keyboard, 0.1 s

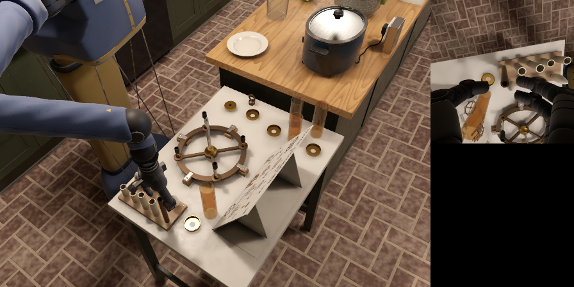R -254 1076 675, 1 100 -1, -66 1 75, 47, tips 0 -35 159, 15 34 160, -15 34 161. Base. Camera 1255, -5 77 64, 100 7 0

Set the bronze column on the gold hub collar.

> x4 thumb 0 4 0 index 0 -4 0 middle 0 -5 0
